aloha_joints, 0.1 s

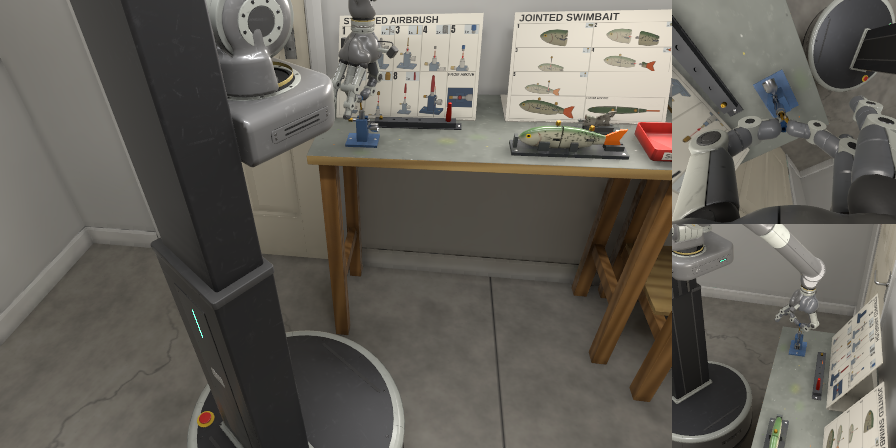R joints 11 55 45 107 -65 55 -139, 508 210 947, -10 -2 -99, -99 -11 10, 5, tips 0 -16 157, 30 95 177, 0 13 159, -30 95 176. Torso joints 908. Base. Camera -343 -645 1471, 51 60 -62, 73 -68 -7
[0.192, 0.966, 0.786, 1.866, -1.135, 0.965, -2.430, 0.03, 0.000, -0.016, 0.157, 0.030, 0.095, 0.177, 0.000, 0.013, 0.159, -0.030, 0.095, 0.176, 0.908, 0.000, 0.000, 0.000]

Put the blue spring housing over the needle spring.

[0.191, 0.968, 0.783, 1.866, -1.137, 0.961, -2.427, 0.00, 0.000, -0.012, 0.155, 0.030, 0.094, 0.177, 0.000, 0.006, 0.156, -0.030, 0.095, 0.176, 0.908, 0.000, 0.000, 0.000]
